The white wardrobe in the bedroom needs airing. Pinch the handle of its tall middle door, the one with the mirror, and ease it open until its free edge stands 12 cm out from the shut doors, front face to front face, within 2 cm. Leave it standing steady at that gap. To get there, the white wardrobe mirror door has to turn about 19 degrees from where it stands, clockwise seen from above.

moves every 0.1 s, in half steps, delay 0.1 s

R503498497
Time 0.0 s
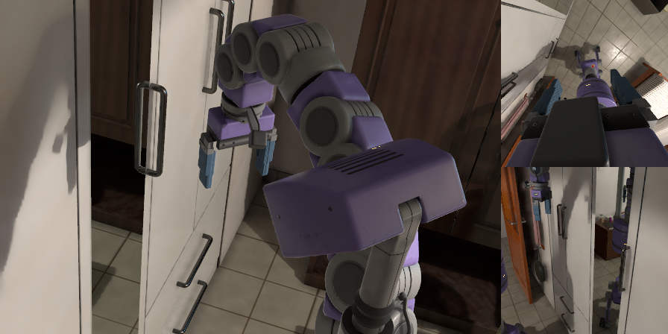C538 R519719521500600501590500544094e550655472

B504497503
B515490511
B529482520
R509500511 B539477526
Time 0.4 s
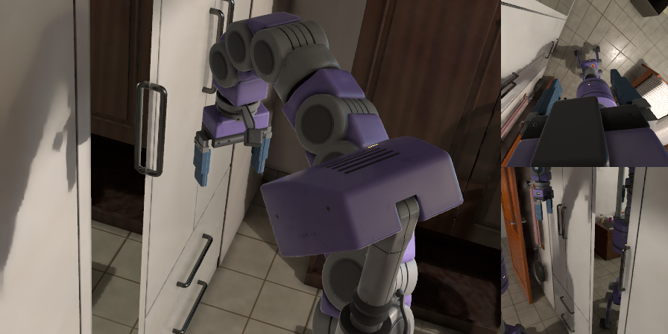C538 R516719523500600501589500546094e549655475

B543474529
B539476528
B530482521
B517491511
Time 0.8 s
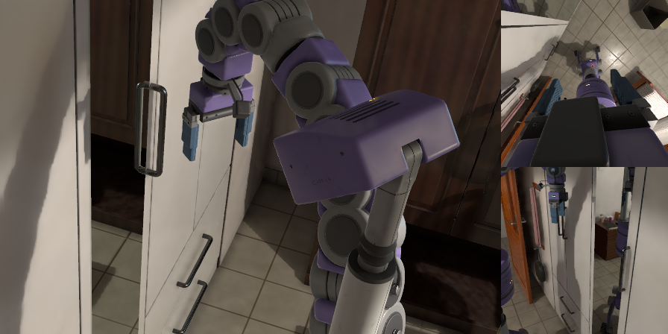C538 R510719541499600500585500553094e546655493

hold
hold
hold
hold
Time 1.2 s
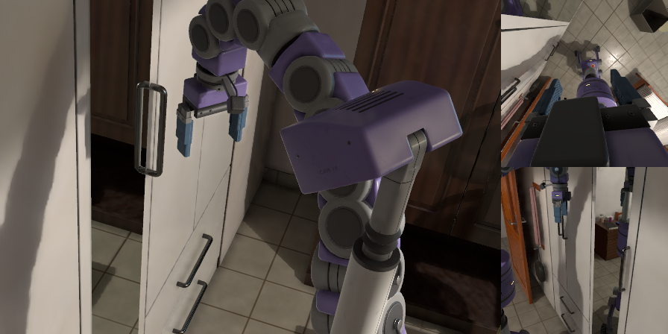C538 R508719541500600501584500554094e543655496

hold
hold
hold
hold
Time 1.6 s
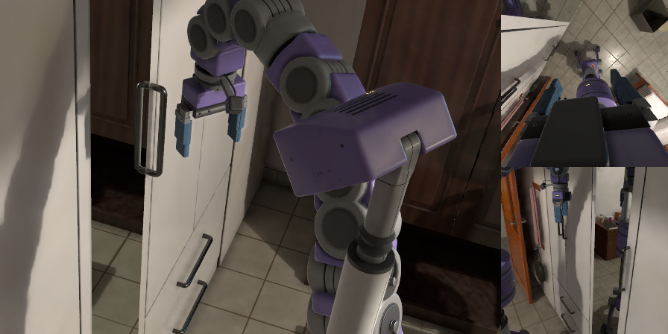C538 R508719542500600501584500554094e544655496

hold
R501498501501500501460
R502506518504494507500
R502514538510490513500
R504520557513486518500
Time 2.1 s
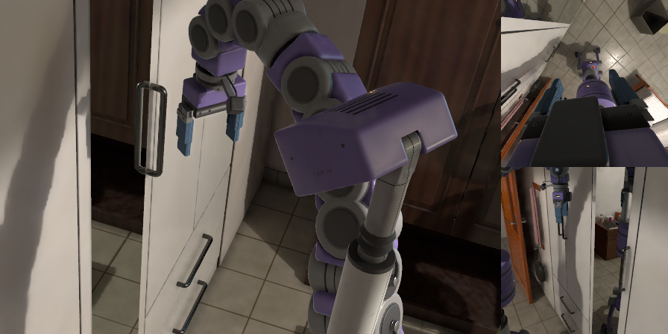C538 R508719544497600502583501556084e545655497

R501524568517480522500
R503530572519480524500
R503528572519480527500
R500526572519480527500
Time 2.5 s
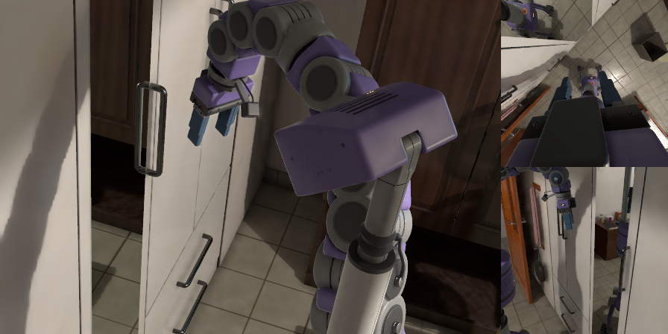C538 R507725558482598512575506566054e553660503

R500524575520480525500
R498524574520480525500
R498524571522478526500
R498524571522480526500
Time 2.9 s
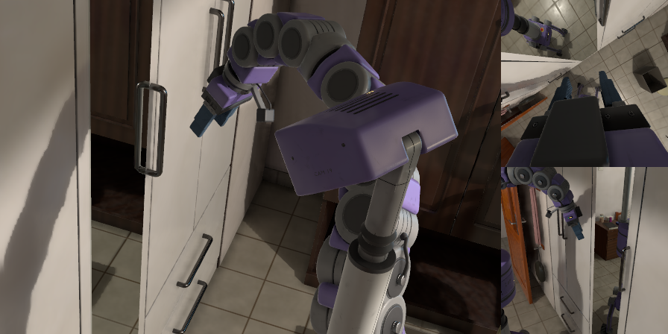C538 R507731574462590520562509578054e562668512

R498524571520480525500
R498526571520480525500
R498526568520480525500
R497522564519482524500e490562545
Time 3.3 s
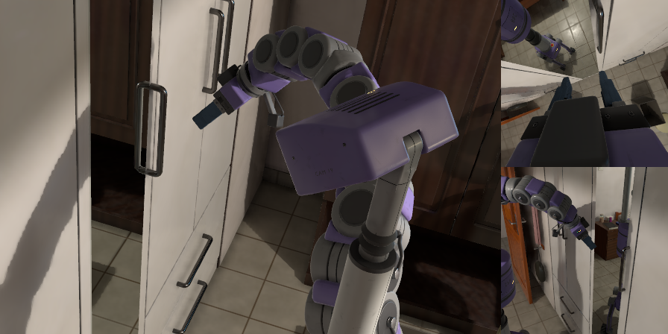C538 R507737590442578524548508588054e567682521

R498522562517484522500e485558550
R501518557517486519500e487556546
R499512544516486518500e488554541
R498504531512490514500e492540534
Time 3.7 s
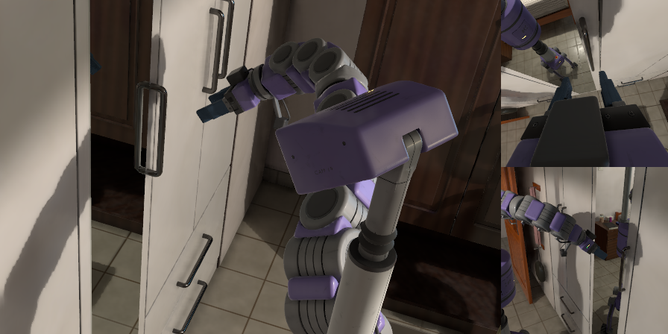C538 R507742603429566524536504593054e564695531

R499506518506494508500e498526526
R499502507504498504500
hold
hold
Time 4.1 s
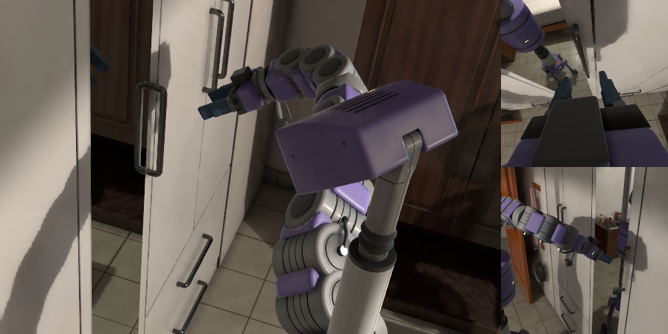C538 R507745610422558524530500596054e564701536

hold
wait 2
R500496494
R498494493
R498494493
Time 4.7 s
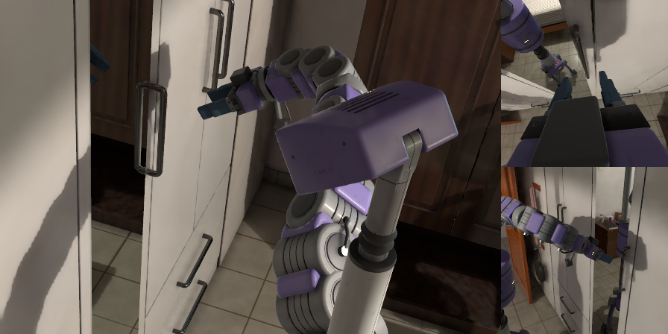C538 R507744610422558524530500595054e564700536

hold
hold
R496500499
R466520506e481508517
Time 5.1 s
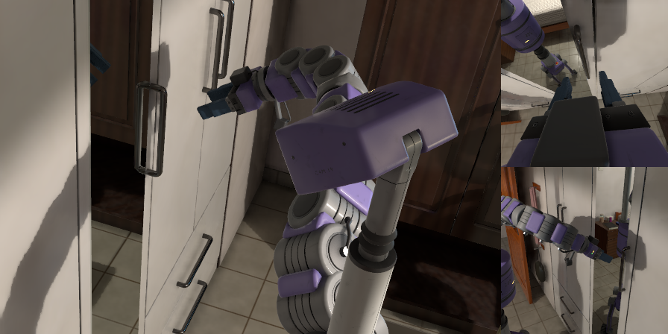C538 R506744609422558524530500595054e564700536

R434542514e457522528
R424552521e438540527
R424548518e432548521
R435540512501502501500
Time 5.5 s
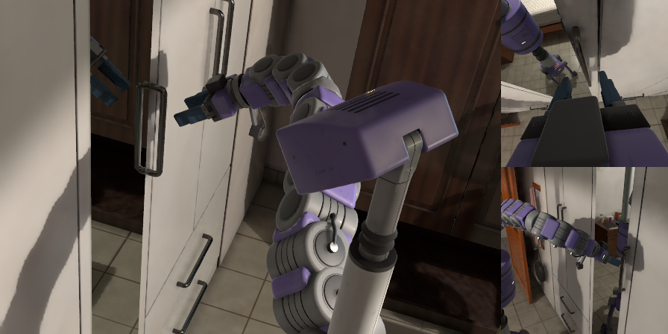C538 R493754613422558523529501596054e556705540

R448528511
R463518506
R477510503
R492504500
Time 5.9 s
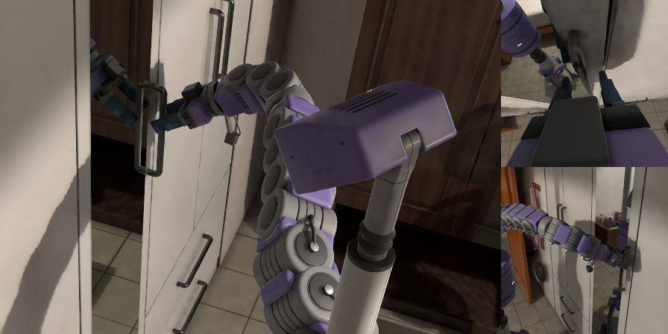C538 R482760616422558524530500596054e546712544

hold
hold
R501496499500502500460
R501496499500502500460
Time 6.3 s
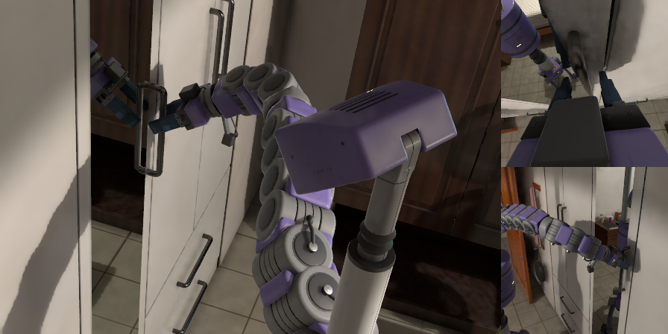C538 R482761616422558525530500595054e545713544

R500498497500500500460
R500498497500500500460
R501496499500500500465
R503496497
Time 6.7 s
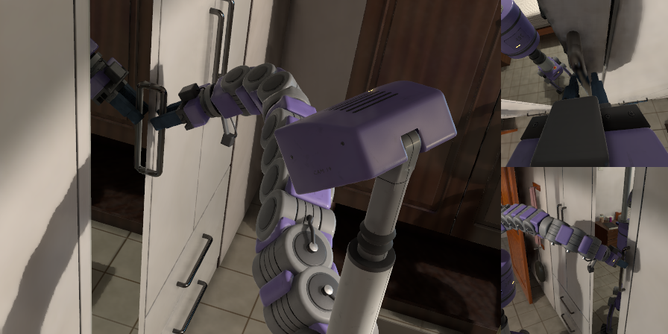C538 R481761616422558525531500595022e545713544

hold
hold
hold
hold
R504496493499500499500
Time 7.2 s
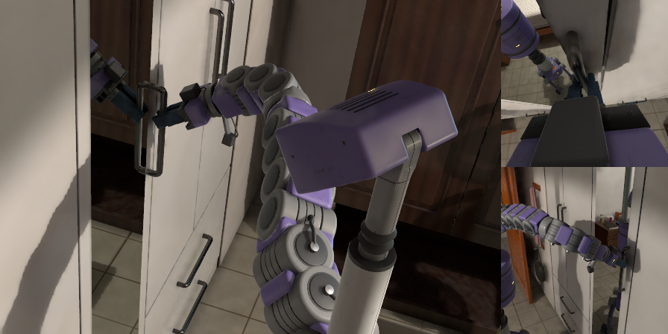C538 R482761616422557526531500595015e545713543

R510496490499504499500
R522496485499508499500
R534498480499510499500
R543498475499514499500
